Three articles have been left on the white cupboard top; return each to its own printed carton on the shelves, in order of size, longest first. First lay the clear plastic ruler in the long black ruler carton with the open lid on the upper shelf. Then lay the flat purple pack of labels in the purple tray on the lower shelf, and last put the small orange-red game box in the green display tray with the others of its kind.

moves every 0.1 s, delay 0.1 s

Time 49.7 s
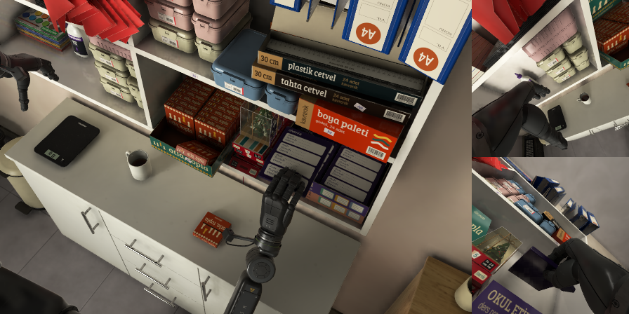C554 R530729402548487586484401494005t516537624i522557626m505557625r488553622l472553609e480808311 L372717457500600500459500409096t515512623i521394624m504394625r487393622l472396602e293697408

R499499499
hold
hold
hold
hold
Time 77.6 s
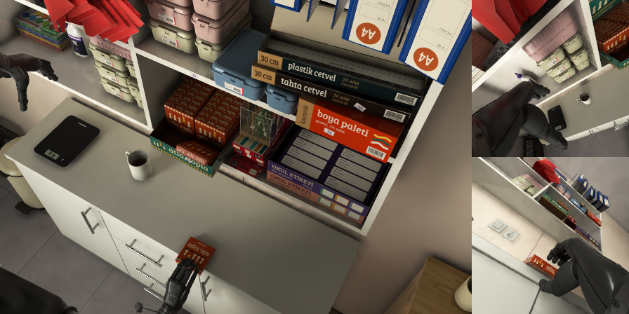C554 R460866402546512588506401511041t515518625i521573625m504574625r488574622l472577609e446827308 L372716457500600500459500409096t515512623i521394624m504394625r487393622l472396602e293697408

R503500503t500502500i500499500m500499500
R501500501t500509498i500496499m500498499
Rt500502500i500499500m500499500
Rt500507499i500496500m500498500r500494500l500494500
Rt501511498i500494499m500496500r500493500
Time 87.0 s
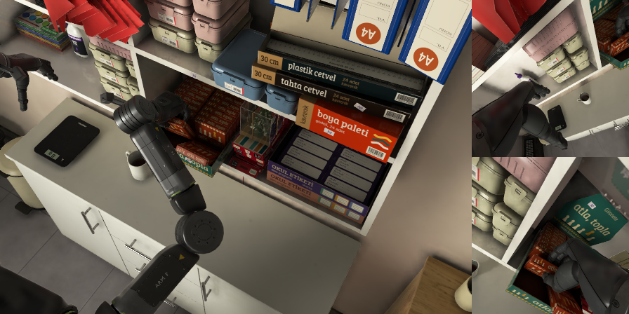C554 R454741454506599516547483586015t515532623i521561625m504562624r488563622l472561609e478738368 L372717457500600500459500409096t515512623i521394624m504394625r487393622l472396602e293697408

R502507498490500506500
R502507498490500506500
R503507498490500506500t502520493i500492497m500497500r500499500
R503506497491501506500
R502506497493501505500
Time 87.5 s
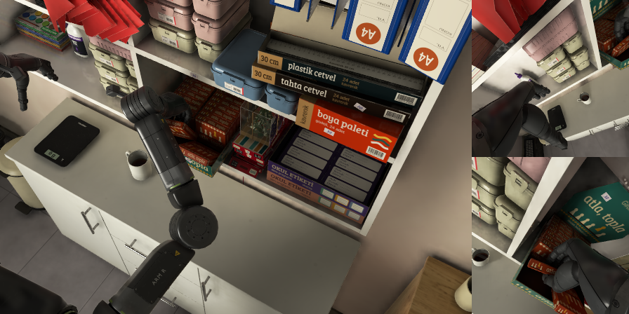C554 R454743453497600502547500588016t514530624i521559624m504563625r488564622l473562609e474736370 L372717457500600500459500409096t515512623i521394624m504394625r487393622l472396602e293697408

R501505497495501503500
Rt504520493i499494498m500495498l498500500
hold
hold
R501503497
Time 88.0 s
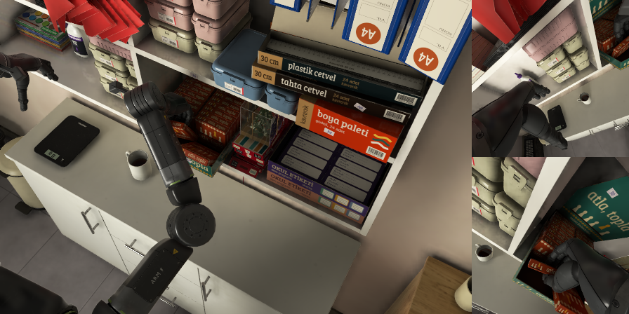C554 R454744453496600499548503588016t514531624i520559624m504564625r488565622l472562609e474736371 L372717457500600500459500409096t515512623i521394624m504394625r487393622l472396602e293697408

R501502497
R501500497499501502500t505521493l500499500
R501498497500501503500
R502498496502500504500
R502498496503500504500
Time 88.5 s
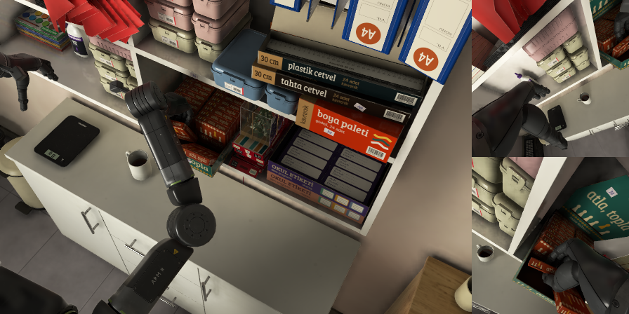C554 R454743453493600500548503588015t515532624i520560624m504564625r488565622l472562609e474736370 L372717457500600500459500409096t515512623i521394624m504394625r487393622l472396602e293697408

R502498496504501504500
R501498496505501504500
R501498497505501504500
R502498497505501504500
R502498497504500504500
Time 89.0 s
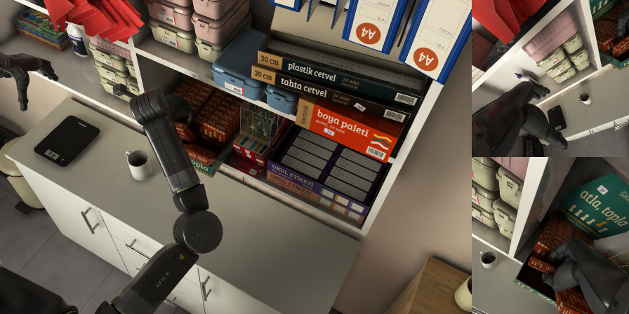C554 R454742453488599508548499588015t515532624i520561624m504564625r487564622l472562609e478739368 L372717457500600500459500409096t515512623i521394624m504394625r487393622l472396602e293697408

R501499497503500503500
hold
hold
R500499499501501502500i500491498m500495498r500497499l500499500
R501500500501501503500
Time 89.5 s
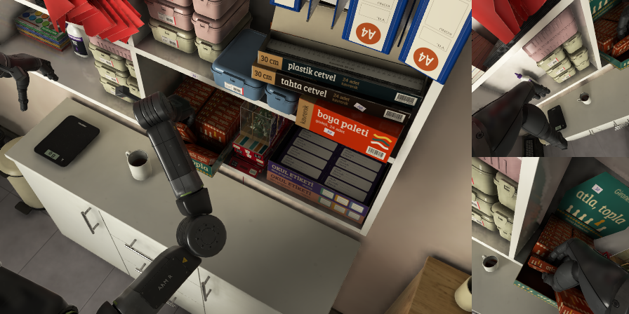C554 R454742452485598511548497587014t516533624i520561624m504563625r487564622l472562609e479741367 L372717457500600500459500409096t515512623i521394624m504394625r487393622l472396602e293697408

R503500501502502505500
R504501501502503506500
R503503501502503505500
R502505500501502504500
R501505499
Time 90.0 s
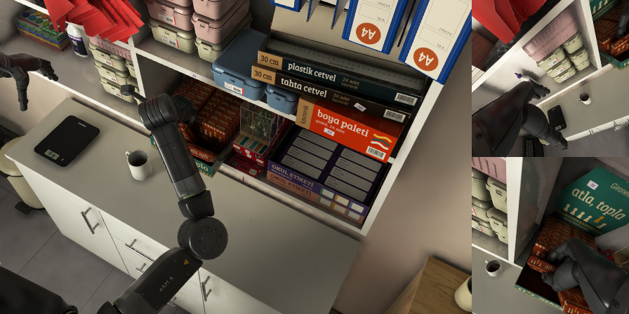C554 R455743454479597515551498586014t517533624i521561625m504563624r487563622l472561609e480743367 L372717457500600500459500409096t515512623i521394624m504394625r487393622l472396602e293697408

R501504499
Rt500517493i500488495l501499500
hold
R500500499499500500500
hold
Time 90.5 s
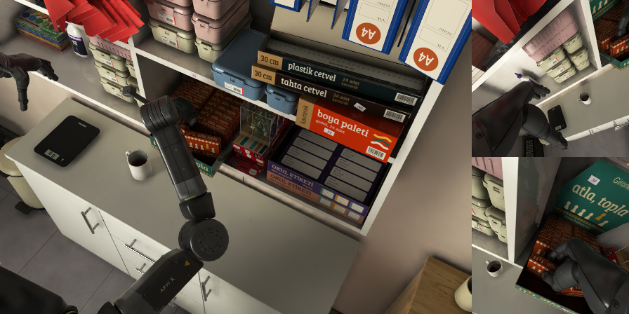C554 R455744454478597515552499586013t518535623i521563625m504563624r487562622l473561609e480744366 L372717457500600500459500409096t515512623i521394624m504394625r487393622l472396602e293697408

hold
Rt499516494m500495498l500499500
R501499498500499501500
R501500498499499501500
R501500498497498502500
R500501498496497503500
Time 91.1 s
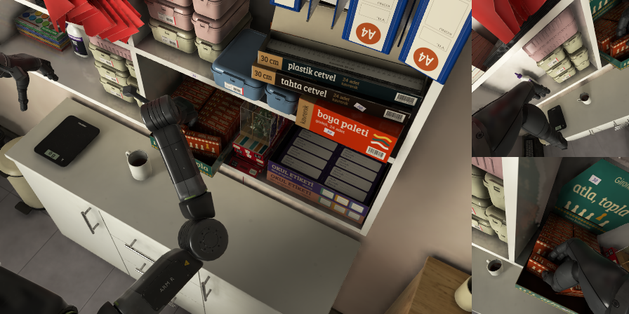C554 R455744454478597513551500586013t518535623i521562625m504562624r487562621l473560609e480743367 L372717457500600500459500409096t515512623i521394624m504394625r487393622l472396602e293697408

R500502499496496503500t498516494
R501502499496497503500
R501502499t499508497i500494498m500498499
Rt501500500i500501500m500501500r500499500
Rt500499500r500501500l500501500
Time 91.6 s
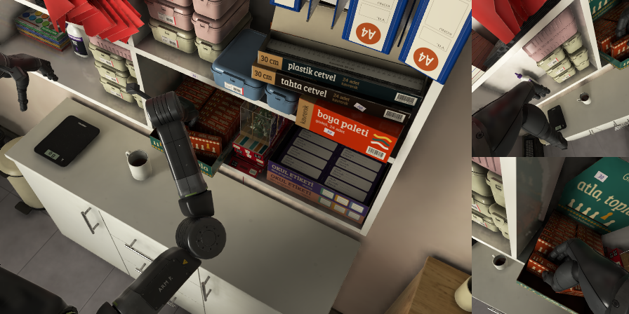C554 R455744453474596508547506588013t517534623i521562625m504562624r487562621l473560609e479742367 L372716457500600500459500409096t515512623i521394624m504394625r487393622l472396602e293697408

Rt500499500i500502500m500502500r500502500l500502500
Rt500499500i500502500m500503500r500504500l500503500
Rt500498500i500503500m500504500r500504500l500504500
Rt499493500i500505500m500508500r500507500l500508500
Rt498493501m500510501r500505500l500509500
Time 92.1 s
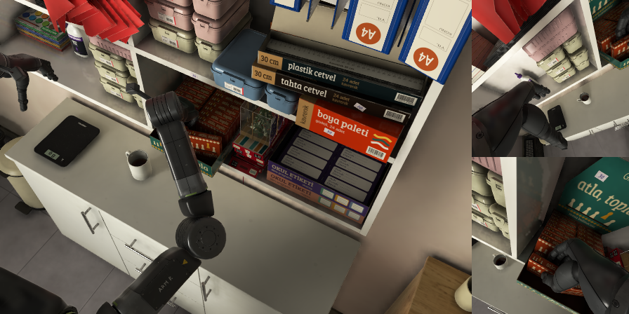C554 R455745453474596508547506588019t518531623i521566625m504564624r487566621l473564609e479743367 L372716457500600500459500409096t515512623i521394624m504394625r487393622l472396602e293697408

Rm500510502l500508500
Rt498497501m500509502l500504500
R502499500i500501500
R502494500
R502487501m500506501
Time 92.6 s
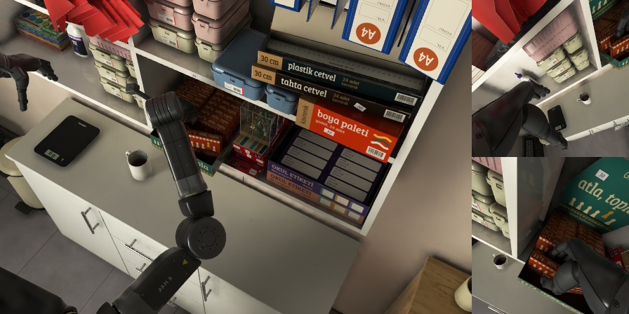C554 R455745453474596507547506588032t515523624i521570625m504571625r487571622l473573609e479742368 L372716457500600500459500409096t515512623i521394624m504394625r487393622l472396602e293697408

R502479501e496481501
R503476498500499499500e496480501
R506476493501497496500m500501500
R512483487503495492500m500497499
R520491482504493487500m500494499
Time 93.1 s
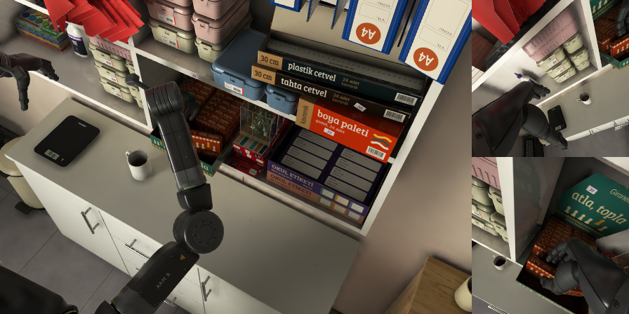C554 R457736453477597507546505589035t515523624i521570625m504576626r487571622l473573609e479736367 L372717457500600500459500409096t515512623i521394624m504394625r487393622l472396602e293697408

R526496478505492484500
R528499477505491483500
R526499480505492485500
R520500484504493488500
R512499489503495492500
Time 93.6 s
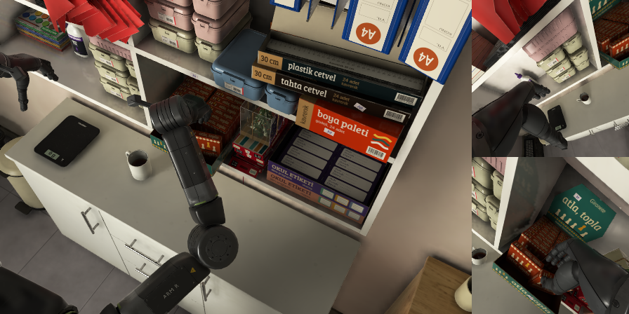C554 R469735444500599513533487594032t515523624i521570625m504571625r487571622l473573609e488739357 L372716457500600500459500409096t515512623i521394624m504394625r487393622l472396602e293697408

R505499494501498496500
hold
hold
hold
hold
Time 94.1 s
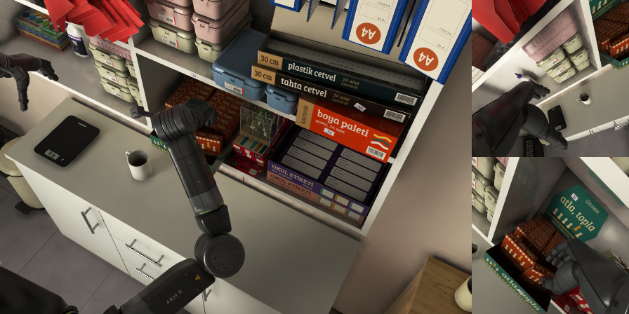C554 R472735442505599515529484594032t515523624i521570625m504571625r487571622l473573609e490739356 L372717457500600500459500409096t515512623i521394624m504394625r487393622l472396602e293697408

R500501499499499500500
R500504500498499501500
R501509501496499501500
R501512501494498502500
R502514501493498502500
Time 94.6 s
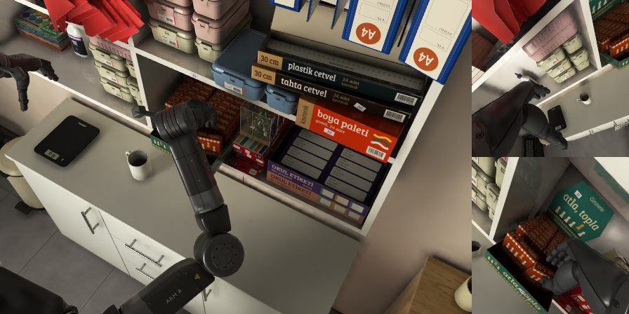C554 R472738443503599510528489595032t515523624i521570625m504571625r487571622l473573609e489740357 L372717457500600500459500409096t515512623i521394624m504394625r487393622l472396602e293697408

R501514501493498502500
R501511501494498502500
R500508500
hold
R501501499499500500500r500501500
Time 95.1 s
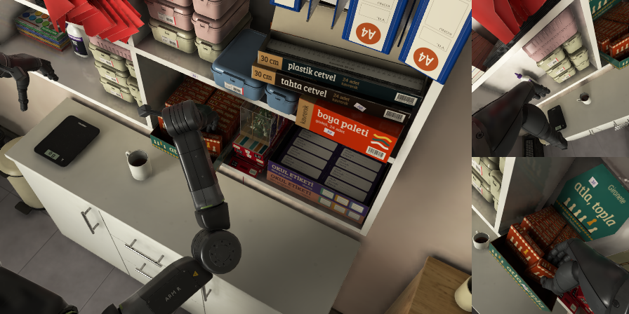C554 R472743443500600502525498597032t515523624i521570625m504570625r487570621l473573609e488741358 L372717457500600500459500409096t515512623i521394624m504394625r487393622l472396602e293697408

R501499499
Rt500503500i500499500m500498500r500498500l500498500
Rt500508500i500493500m500492500r500492500l500492500
Rt500512500i500489500m500488500r500489500l500488500
Rt500511500i500489500m500489500r500490500l500489500
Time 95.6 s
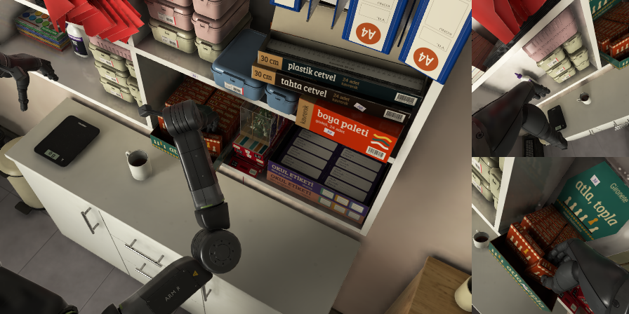C554 R472743443500600501526499597019t515530625i521564625m504563625r488563621l473566609e488741358 L372717457500600500459500409096t515512623i521394624m504394625r487393622l472396602e293697408

Rt500502499i499501500m500501500r500497500l500497500
Rt501507497i499501499m500502499
Rt501512495i499499498m500501498
Ri500495498m500498498r500499500
Rt500510497i500492498m500496499r500498499l500498500
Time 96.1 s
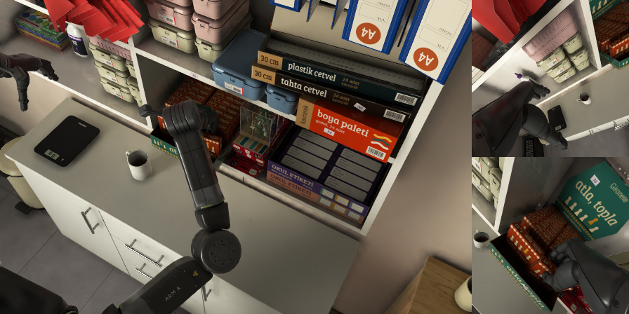C554 R472743443500600501526499597015t516534623i521565625m504563625r487561622l473562609e488741358 L372717457500600500459500409096t515512623i521394624m504394625r487393622l472396602e293697408

hold
hold
R500498499501501500500i500494498
R500498498502502499500t499510497
R499498497504503498500
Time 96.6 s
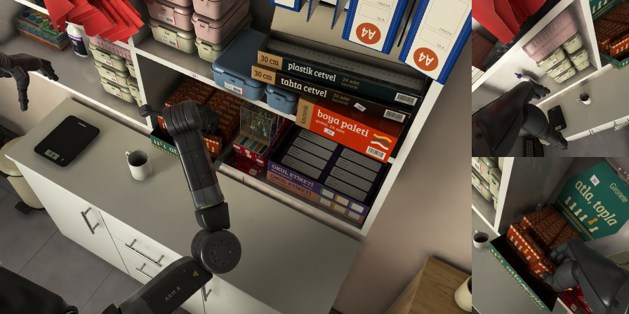C554 R472743443501600502527498596015t516533624i521563625m504562625r487560621l473560609e488741358 L372717457500600500459500409096t515512623i521394624m504394625r487393622l472396602e293697408

R498498495506505498500
R498498494508506497500
R498498494509507497500e507504492
R498498495509507497500e508503490
R498498495508507497500e506503492
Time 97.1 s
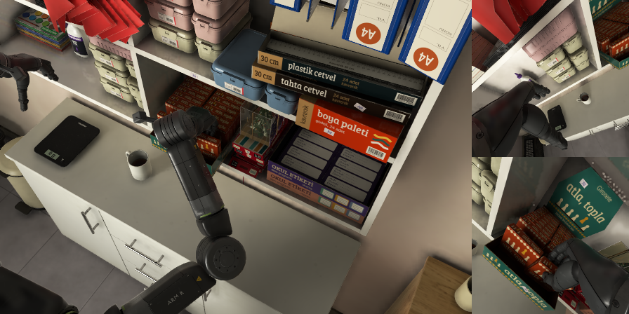C554 R472743442506599514535485592015t515533624i521563625m504562625r487560621l473560609e491743355 L372717457500600500459500409096t515512623i521394624m504394625r487393622l472396602e293697408

R498498495508507497500
R497501494509506496500
R496499494510505496500
R496501493510505495500
R496502493510505495500
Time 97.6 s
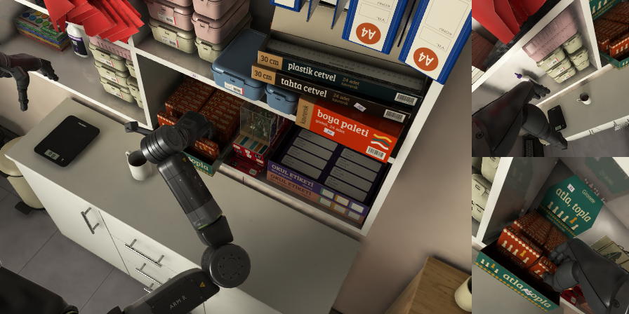C554 R471743440514595528543468585015t515533624i521563625m504562625r487560621l473560609e494746351 L372716457500600500459500409096t515512623i521394624m504394625r487393622l472396602e293697408

R496502493510504494500
R496503494511503494500
R495503493511503494500
R495504492510502495500
R496504492509501495500
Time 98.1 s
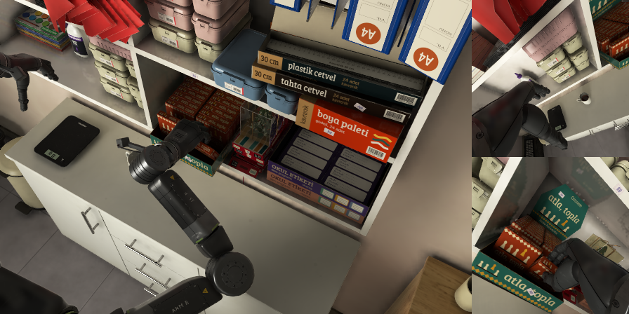C554 R469744438525587543543450575015t515533624i521563625m504562625r487560621l473560609e496751348 L372717457500600500459500409096t515512623i521394624m504394625r487393622l472396602e293697408

R496505492509500494500
R495506491510500494500t498509497i500494499m500498499
R496506491510500494500
R496506492509500495500
R498505493508500496500
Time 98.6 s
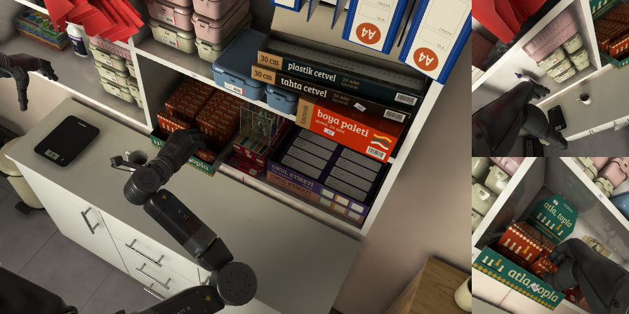C554 R467746435532576556538435566015t515532624i521563625m504562625r487561621l473560609e498756343 L372717457500600500459500409096t515512623i521394624m504394625r487393622l472396602e293697408

R499503494506500497500
R500502496
hold
hold
hold
Rt500505499i500498499m500499500r500499500
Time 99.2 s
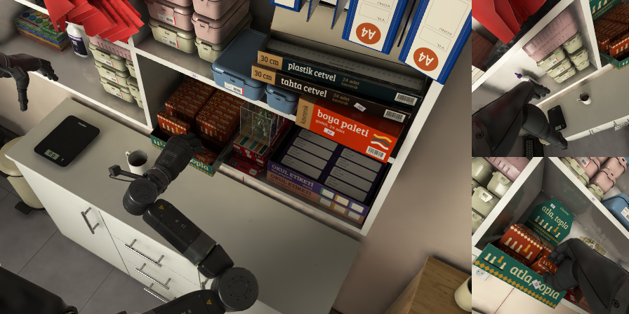C554 R467747434535572560536431563016t515532624i521563625m504562625r487561622l473561609e498758342 L372717457500600500459500409096t515512623i521394624m504394625r487393622l472396602e293697408

Rt500501500i500500501m500499500r500499500
Rt500499500i500501500m500501500r500501500l500501500
Rt500498500i500502500m500502500r500502500l500502500
Rm500503500r500503500l500503500
Rt500498500i500503500m500503500r500503500l500504500
R499498499501500500500t500493500i500507500m500508500r500510500l501509500
Rt500493500l501509500
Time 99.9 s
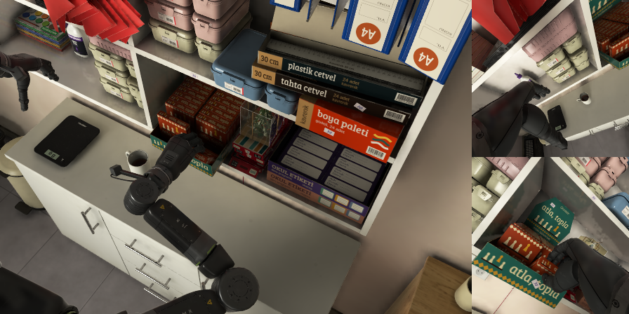C554 R467747434534572560536431563024t515527624i521567625m504567625r487566622l473566610e498758342 L372717457500600500459500409096t515512623i521394624m504394625r487393622l472396602e293697408

Rt500494500l500509500
Ri500502500
hold
hold
R499498498
R498496496
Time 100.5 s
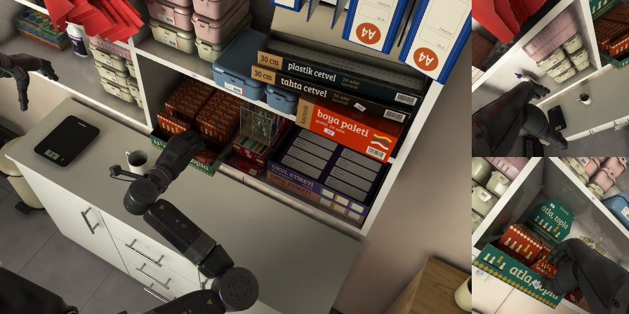C554 R467747434534572560536431562035t515522624i521572625m504572625r487573622l473575610e498758342 L372717457500600500459500409096t515512623i521394624m504394625r487393622l472396602e293697408

R496492492
R494488489e501490500
R493486486
R493485486
R491482483t500494500i500506500m500506500r500506500l500506500
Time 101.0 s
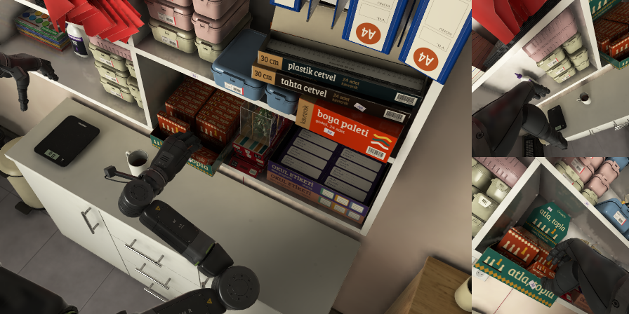C554 R464742430535572560536430562035t515522624i521572625m504572625r487573622l473575610e499755342 L372716457500600500459500409096t515512623i521394624m504394625r487393622l472396602e293697408

R489476480t500493500m500507500
R485469475t500495500m500505500
R483463471t500492500i500507500m500507500r500507500l500507500
R483464471t500496500i500504500m500504500r500504500l500504500
R486471476t500491500i500509500m500508500r500508500l500508499
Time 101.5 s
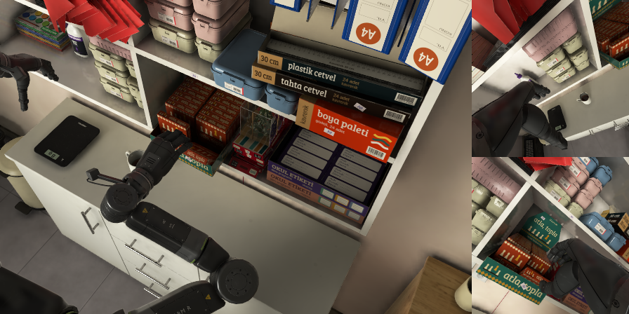C554 R458728418535572561536430562055t515512624i521582625m504582625r487582622l473585610e497746345 L372717457500600500459500409096t515512623i521394624m504394625r487393622l472396602e293697408

R491482484t500488500i500512500m500511500r500511500l500507498
R496491492t501489500i500511500m500511500r500511500l500507498
Rl500505498
hold
hold
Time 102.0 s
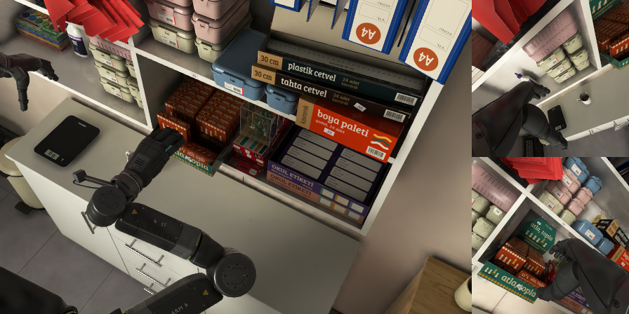C554 R456724415535572560536431562078t515500624i521594625m504594625r487594622l473594607e496743347 L372717457500600500459500409096t515512623i521394624m504394625r487393622l472396602e293697408

Rt500499500
hold
hold
hold
hold
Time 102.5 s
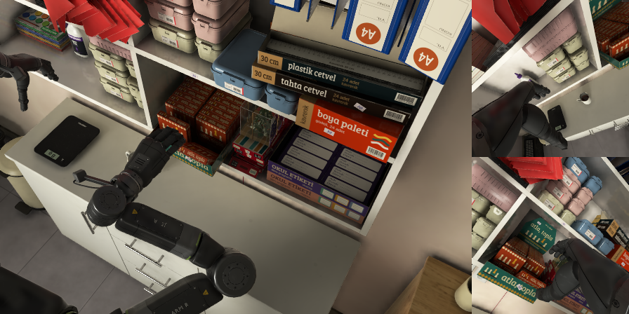C554 R456724415535572560536431562080t515499624i521594625m504594625r487594622l473595607e496743347 L372717457500600500459500409096t515512623i521394624m504394625r487393622l472396602e293697408

hold
hold
hold
hold
hold
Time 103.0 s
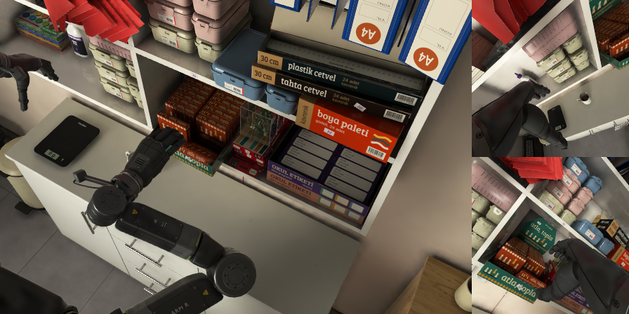C554 R456724415535572560536431562080t515499624i521594625m504594625r487594622l473595607e496743347 L372717457500600500459500409096t515512623i521394624m504394625r487393622l472396602e293697408

done
